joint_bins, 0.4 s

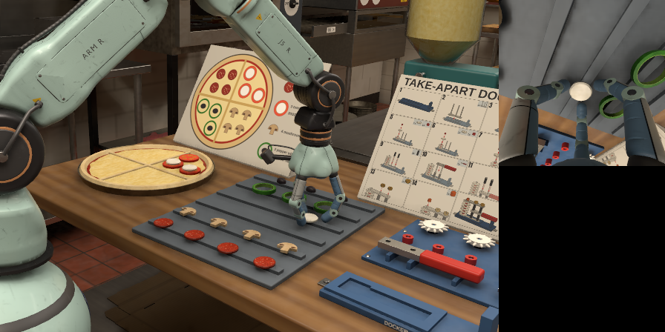R joints 21 35 92 4 46 -27, 501 -192 28, 1 0 -100, 100 7 1, 43, tips 0 -29 146, 25 15 146, -26 15 146. Torso joints 289. Base. Camera -391 -812 500, 71 62 -33, 67 -74 3

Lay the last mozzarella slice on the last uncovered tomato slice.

128 129 128 128 127 128 32 128 134 127 120 123 126 136 124 126 128 128 128 128
